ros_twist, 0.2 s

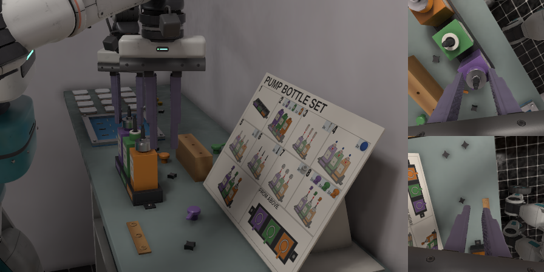R 390 -320 229, 0 0 -100, -99 14 0, 21. L 351 91 140, 0 0 -100, -95 30 0, 43. Base. Camera 307 -1092 509, 18 93 -33, 98 -18 2

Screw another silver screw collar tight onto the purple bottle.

right_twist: {linear: {x: 0.000, y: 0.000, z: 0.000}, angular: {x: 0.00, y: 0.00, z: 0.00}}
right_gripper: {position: 0.021}
left_twist: {linear: {x: 0.000, y: 0.000, z: 0.000}, angular: {x: 0.00, y: 0.00, z: 0.19}}
left_gripper: {position: 0.043}
cmd_vel: {linear: {x: 0.000, y: 0.000}, angular: {z: 0.00}}
